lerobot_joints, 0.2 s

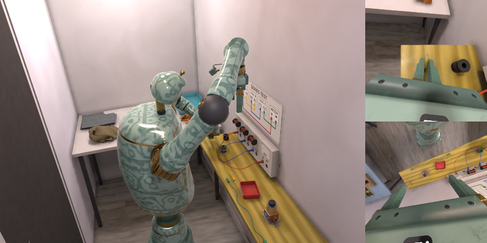R joints 150 23 -99 83 -92 140 -168, 333 -101 587, 0 0 -100, 0 100 0, 110. L joints 40 78 -75 107 61 -100 -18, 326 572 47, 6 67 -74, 100 -10 -1, 11. Torso joints 432. Base. Camera 80 -1139 1072, 3 89 -46, 99 -8 -8
{"right_j1.pos": 150.3, "right_j2.pos": 22.6, "right_j3.pos": -98.7, "right_j4.pos": 83.4, "right_j5.pos": -92.3, "right_j6.pos": 140.2, "right_j7.pos": -168.4, "right_grip.pos": 100, "left_j1.pos": 40.0, "left_j2.pos": 78.5, "left_j3.pos": -75.3, "left_j4.pos": 107.0, "left_j5.pos": 61.0, "left_j6.pos": -100.0, "left_j7.pos": -18.0, "left_grip.pos": 10, "t1.pos": 431.6, "forward.pos": 0.0, "left.pos": 0.0, "turn_left.pos": 0.0}

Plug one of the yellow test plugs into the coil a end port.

{"right_j1.pos": 150.3, "right_j2.pos": 22.6, "right_j3.pos": -98.7, "right_j4.pos": 83.4, "right_j5.pos": -92.3, "right_j6.pos": 140.2, "right_j7.pos": -168.4, "right_grip.pos": 100, "left_j1.pos": 39.9, "left_j2.pos": 82.4, "left_j3.pos": -75.2, "left_j4.pos": 112.4, "left_j5.pos": 56.1, "left_j6.pos": -95.6, "left_j7.pos": -24.6, "left_grip.pos": 0, "t1.pos": 431.6, "forward.pos": 0.1, "left.pos": 0.0, "turn_left.pos": 0.0}
